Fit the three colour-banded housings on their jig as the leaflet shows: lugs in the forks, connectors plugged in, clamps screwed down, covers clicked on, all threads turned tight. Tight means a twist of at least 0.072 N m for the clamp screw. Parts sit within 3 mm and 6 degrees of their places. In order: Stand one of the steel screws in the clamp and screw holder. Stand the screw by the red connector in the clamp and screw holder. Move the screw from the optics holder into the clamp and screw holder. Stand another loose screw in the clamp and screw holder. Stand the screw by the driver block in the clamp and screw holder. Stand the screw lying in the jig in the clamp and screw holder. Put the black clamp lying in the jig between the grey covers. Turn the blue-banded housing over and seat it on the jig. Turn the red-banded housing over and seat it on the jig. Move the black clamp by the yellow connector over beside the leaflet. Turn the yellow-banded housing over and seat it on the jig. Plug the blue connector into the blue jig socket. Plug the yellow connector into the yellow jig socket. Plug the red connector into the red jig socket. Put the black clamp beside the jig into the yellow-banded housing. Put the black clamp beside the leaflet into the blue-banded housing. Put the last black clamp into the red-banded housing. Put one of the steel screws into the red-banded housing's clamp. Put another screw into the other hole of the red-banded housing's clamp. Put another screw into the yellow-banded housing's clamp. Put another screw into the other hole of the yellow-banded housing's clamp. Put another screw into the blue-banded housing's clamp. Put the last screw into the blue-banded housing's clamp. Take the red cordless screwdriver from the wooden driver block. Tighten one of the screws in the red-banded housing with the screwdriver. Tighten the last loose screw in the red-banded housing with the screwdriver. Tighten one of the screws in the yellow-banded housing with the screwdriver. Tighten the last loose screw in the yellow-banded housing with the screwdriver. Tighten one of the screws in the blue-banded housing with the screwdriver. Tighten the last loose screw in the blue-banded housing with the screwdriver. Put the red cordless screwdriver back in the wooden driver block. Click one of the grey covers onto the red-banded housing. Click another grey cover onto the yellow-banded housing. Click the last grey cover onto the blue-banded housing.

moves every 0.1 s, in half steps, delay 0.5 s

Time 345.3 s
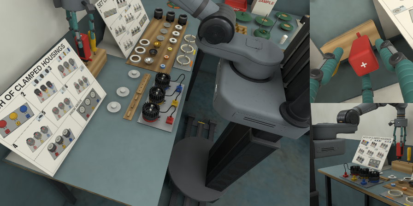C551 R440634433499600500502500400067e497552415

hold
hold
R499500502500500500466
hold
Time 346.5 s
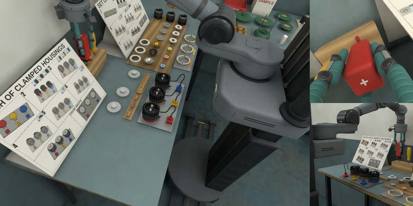C551 R440640433499600500502501400048e496553415

hold
hold
hold
hold
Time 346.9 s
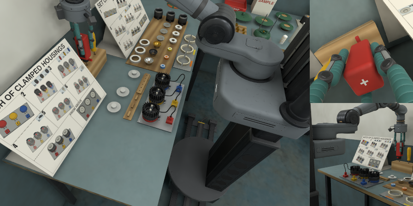C551 R440640433499600501502501400047e496553415

R500472500
R500444500
R500426500
R504420498
R520428494
R541442489
R567464482
R585482477
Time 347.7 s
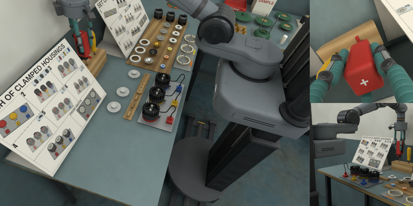C551 R440633433499600501502501400047e497551415

R597492473
R602496472499502497500
R604496470
R601494471e577454488
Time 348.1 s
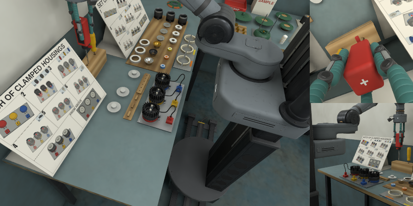C551 R446620431498600501502501400047e505538412

R585494477
R566496484
R537498491
R513500494
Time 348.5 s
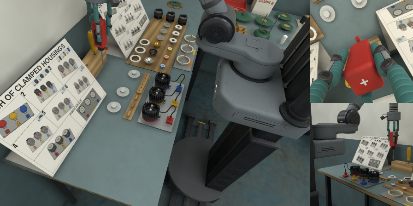C551 R463618426497600501502501400047e519525409

hold
hold
hold
R501498498500498500500
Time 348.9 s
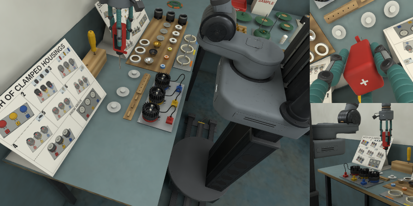C551 R482617421497600501501501400047e534516406

R501498496500494500500
R500498488500488500500
R502496479500482500500
R503496471500476500500e508500498
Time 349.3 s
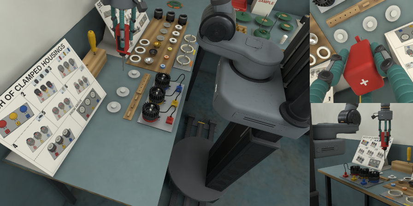C551 R483618420499600501501501400047e534516406

R505496463500470500500e509500501
R508498459498464499500e510498499
R512498453498460499500e511498498
R518498447498456499500e517498497
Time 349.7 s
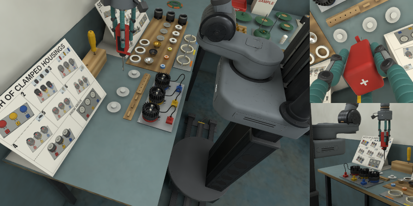C551 R483618418499600501508501400047e535516405

R522496445498452499500e519498496
R527496444498448499500e521498497
R533496443498448499500e524498497
R539496444498448499500e526498498
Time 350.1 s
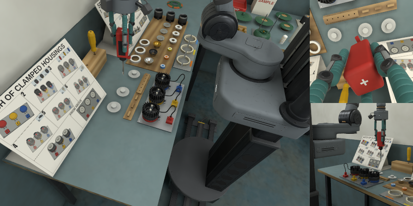C551 R484617410499600501532501405047e537516404

R544498445498446499500e526498498
R547498447498448499500e527498499
R549496451499450497500e527498499
R550496456498454496500e526498500
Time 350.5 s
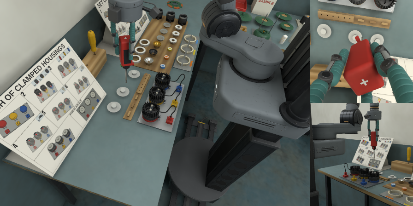C551 R489617398499600501565501424047e542515403

R549498463498458496500e525498502
R545498468498462499500e523498501
R540498471498466499500e521500502
R536498478499472497500
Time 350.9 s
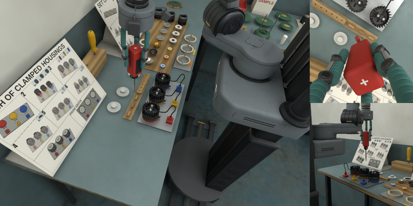C551 R497617387499600500587501451047e547515403

R530498484499478497500
R519498489498484499500
R510498492
R504498498500498500500
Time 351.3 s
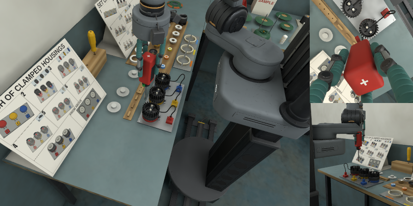C551 R508617378500600500598500482047e552514403

hold
hold
R497512501
R496528499
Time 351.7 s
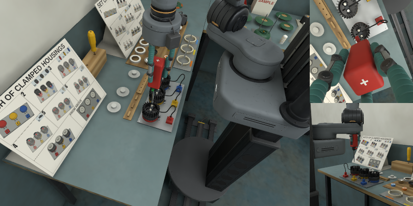C551 R514617374501600500600499499047e556514403

R494532501
R496526499
R498512499
R500502500
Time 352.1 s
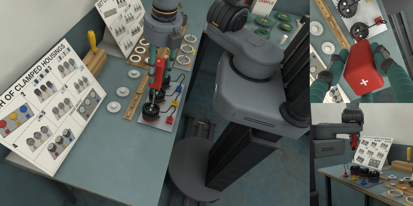C551 R514617374501600500600499500047e555514402

hold
hold
R500500500499500502500
R499502502
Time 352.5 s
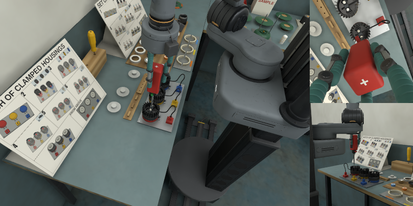C551 R513623374501600500600499500047e552515400

hold
R500502500
R500506500
R501508498
R500508500
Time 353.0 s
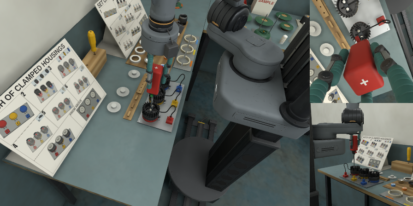C551 R513624374500600500600500500047e552515400

R500510500
R500512500
R500514500
hold
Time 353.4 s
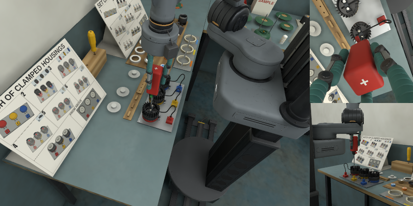C551 R513625374500600500600500500047e551515400

hold
R500516500
hold
hold
